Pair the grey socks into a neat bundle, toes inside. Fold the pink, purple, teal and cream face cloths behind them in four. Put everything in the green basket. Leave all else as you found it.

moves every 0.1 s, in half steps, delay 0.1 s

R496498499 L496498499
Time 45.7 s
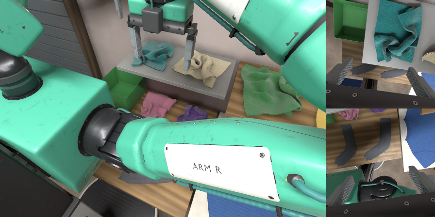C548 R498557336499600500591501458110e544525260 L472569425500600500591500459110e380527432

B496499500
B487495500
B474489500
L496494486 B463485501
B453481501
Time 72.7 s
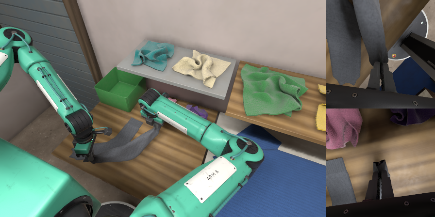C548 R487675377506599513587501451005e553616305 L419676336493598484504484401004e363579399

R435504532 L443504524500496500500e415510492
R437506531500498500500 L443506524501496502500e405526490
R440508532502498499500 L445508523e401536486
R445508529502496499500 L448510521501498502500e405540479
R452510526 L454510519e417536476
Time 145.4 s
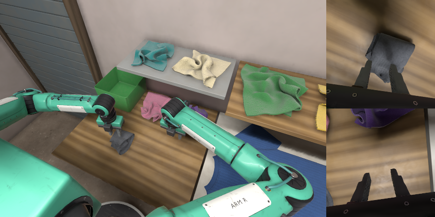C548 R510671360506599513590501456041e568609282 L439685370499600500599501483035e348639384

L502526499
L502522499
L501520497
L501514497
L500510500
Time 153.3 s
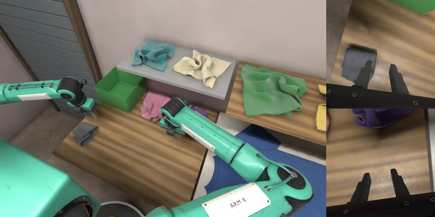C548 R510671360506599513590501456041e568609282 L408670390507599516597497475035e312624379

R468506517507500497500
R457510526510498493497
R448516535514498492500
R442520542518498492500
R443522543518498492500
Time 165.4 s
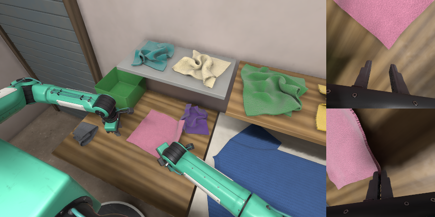C548 R496690342479590537554542427003e570622254 L443683374506599510495511401038e350628391

L518518492502532504500
L516520493502526504500
L515522493501518502500
L513526494500512500500
L511532495501512502500
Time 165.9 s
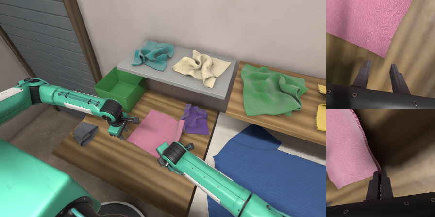C548 R496690342479590537554542427003e570622254 L449689372505599510469511406038e357629391

L511532495501510502500
L510528498500508500500
L505520498500508500500
L504512498
L502506499502502499500
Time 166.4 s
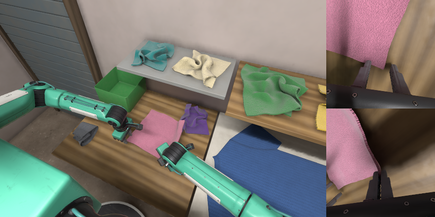C548 R496690342479590537554542427003e570622254 L452697371504599510460510409038e360632390

hold
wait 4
L497498499
L496498500
hold
hold
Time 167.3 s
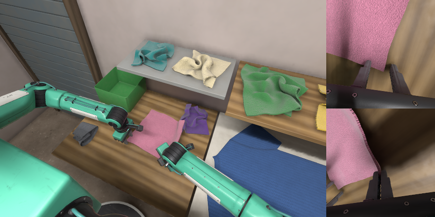C548 R496690342479590537554542427003e570622254 L452698371504599510459511409038e360632389

hold
L499500498
L499502498
L497504499
L498504501
L498504501
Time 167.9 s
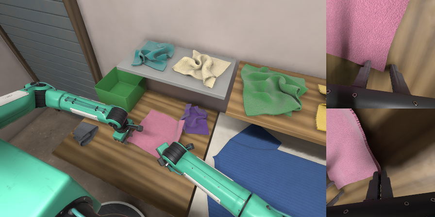C548 R496690342479590537554542427003e570622254 L452699371504599510459511409038e360632389

L499504498
L499504498
L497504499
L497504499
hold
hold
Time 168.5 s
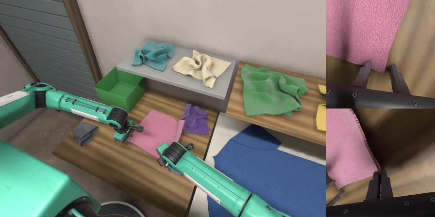C548 R496690342479590537554542427003e570622254 L452700371504599510459511409038e360633389

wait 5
L497502499500500500494
hold
hold
hold
hold
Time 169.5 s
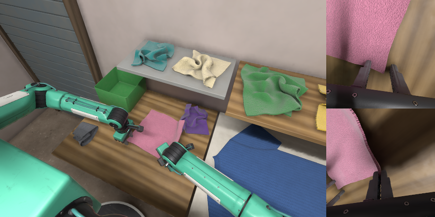C548 R496690342479590537554542427003e570622254 L452700371504599510459510409037e361633389

L498502501
L498502501499500498494
hold
L497502499502500499500
hold
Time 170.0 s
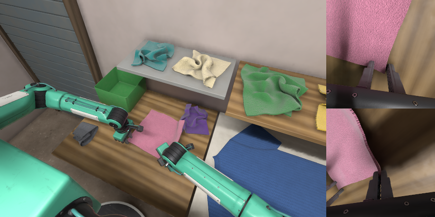C548 R496690342479590537554542427003e570622254 L452700371505599509459510409026e360633389

L498504501
hold
hold
L498502501
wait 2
L498504501500500500497
L498504501500500500496
L498502501
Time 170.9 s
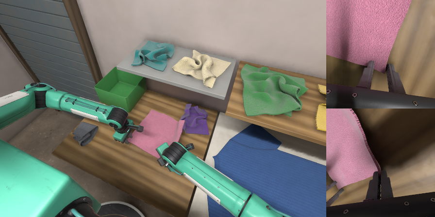C548 R496690342479590537554542427003e570622254 L452700371504599509459510409025e360633389

hold
L498504501502500499496
hold
L497502499500500500492
hold
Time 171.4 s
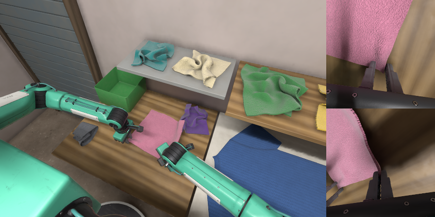C548 R496690342479590537554542427003e570622254 L452700371504599510459511409014e360633389

L497504499
hold
L497502499500500500493
L497504499500500500493
L497504499
hold
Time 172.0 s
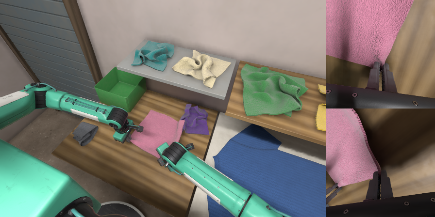C548 R496690342479590537554542427003e570622254 L452700372505599510459511409006e360633389

hold
hold
hold
hold
hold
hold
hold
hold
L497502499
hold
L497504499
hold
hold
hold
hold
hold
hold
hold
hold
hold
hold
hold
hold
hold
hold
hold
L497502499
hold
L497504499
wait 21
R499496498498504501500 L497498497
R499494498497506503500 L496492495
R500492496494510505500 L492482493502502499490
R500490491490516507500 L490472487
R501488487487520510500 L488466483502500499500
